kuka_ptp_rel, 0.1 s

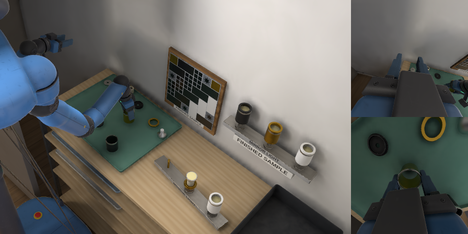R joints -18 25 69 -5 -87 33, 595 -71 62, 15 -4 -99, -27 -96 0, 57. L joints 8 -11 142 1 -60 -1, 518 273 360, 94 12 -32, 12 -99 0, 42. Torso joints 808. Base. Camera -368 -1126 1573, 54 42 -73, 68 -73 8

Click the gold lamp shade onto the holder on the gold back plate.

R: PTP_REL {A1 1.27, A2 -1.01, A3 3.17, A4 0.09, A5 -2.05, A6 -0.61}
R: GRIP(44.1)
L: PTP_REL {A1 -0.05, A2 0.00, A3 0.01, A4 -0.06, A5 -0.01, A6 0.04}
